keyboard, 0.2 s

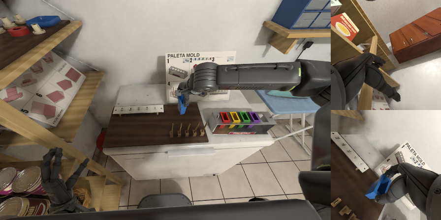R 78 379 374, 0 100 0, -24 0 97, 54, tips 13 6 105, 20 73 106, 6 73 105, -9 35 47, -18 35 43. L -280 372 121, 10 -6 99, 30 95 2, 81, tips 13 10 103, 18 -89 104, 3 -90 105, -11 -90 102, -24 -88 86. Base. Head -3 50. Camera 587, 0 77 64, 100 0 0

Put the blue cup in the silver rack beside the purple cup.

R> d46 r1 s1 e2 x15
